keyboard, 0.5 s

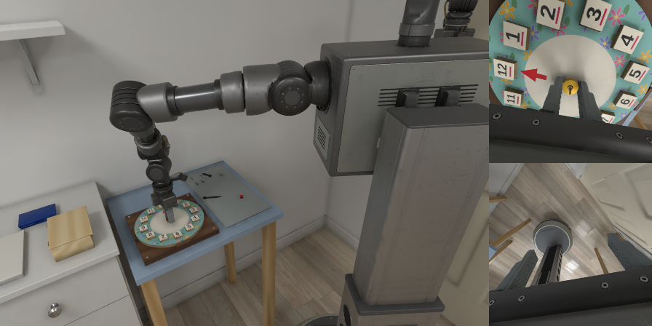R 701 268 1096, 0 100 0, 100 0 3, 110. L -303 710 847, 0 100 0, 55 0 -84, 24. Camera 755, -2 50 86, 100 4 0

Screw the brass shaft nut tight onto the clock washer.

L> z11
